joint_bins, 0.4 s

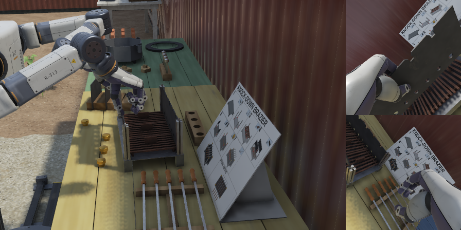R joints 78 81 -57 109 94 -74 2, 501 -379 293, 0 0 -100, 90 43 0, 24, tips 15 27 124, 24 66 125, 6 66 125, -10 40 66, -21 39 60. L joints 98 13 -95 128 37 -104 98, 460 -37 238, 41 7 -91, -90 19 -39, 0, tips 16 -40 123, 21 -52 126, 5 -49 125, -12 -47 121, -27 -49 109. Torso joints 654. Base. Camera 501 -1454 732, 11 91 -39, 99 -12 -2

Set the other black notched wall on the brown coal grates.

128 128 128 128 128 128 128 65 128 128 128 128 128 128 128 128 128 128 128 128 128 128 128 128 134 137 118 148 142 118 0 128 128 128 128 128 128 128 128 128 128 128 128 128 128 128 128 128 128 128
